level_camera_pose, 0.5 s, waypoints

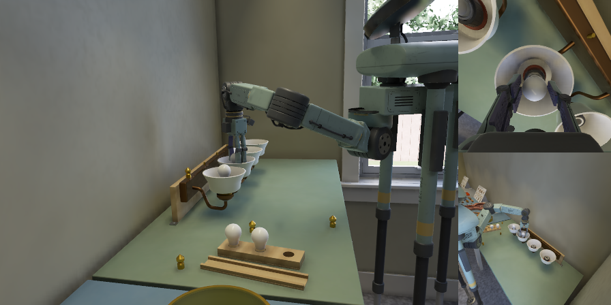R 13 295 1286, 0 100 0, -54 0 84, 50. Base. Camera 454, -1 21 98, 100 5 0
R503574571500600500446500584050 B500500500

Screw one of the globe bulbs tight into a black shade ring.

R503574571500600500401500487050
